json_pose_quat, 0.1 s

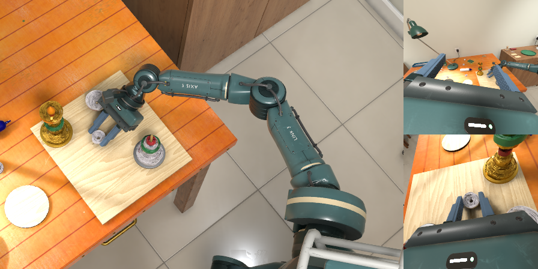R 600 -363 30, 45 62 -65, 80 -60 -1, 35. L 435 83 493, 67 -74 -7, -73 -62 -29, 110. Base. Camera 410 213 1687, -4 -36 -93, -97 -19 12
{"right": {"position": [0.600, -0.363, 0.030], "rotation": [0.192, -0.811, -0.407, -0.374], "gripper": 0.035}, "left": {"position": [0.435, 0.083, 0.493], "rotation": [0.183, 0.616, -0.394, 0.657], "gripper": 0.110}, "base": [0.000, 0.000, 0.000]}

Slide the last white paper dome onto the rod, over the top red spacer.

{"right": {"position": [0.598, -0.364, 0.059], "rotation": [0.186, -0.817, -0.394, -0.378], "gripper": 0.032}, "left": {"position": [0.435, 0.083, 0.494]}}
